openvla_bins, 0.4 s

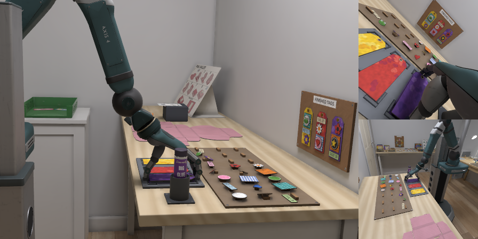R -20 153 1074, 0 98 18, 98 -3 17, 96, tips 15 -21 118, 21 114 119, 4 114 121. Base. Camera 343, 4 -98 -17

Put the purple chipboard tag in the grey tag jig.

128 128 128 128 128 128 255 127 125 126 128 131 126 128 131 126 128 128 128
